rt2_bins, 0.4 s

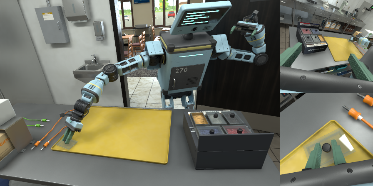R 442 -865 32, 44 -53 -73, -77 -63 0, 25. L 235 286 481, 61 -73 -30, -72 -67 19, 110. Base. Camera 1218 -518 653, -89 11 -44, 16 98 -7

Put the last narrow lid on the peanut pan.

0 128 128 134 128 128 128 228 128 128 128 128 128 128 0 128 128 128
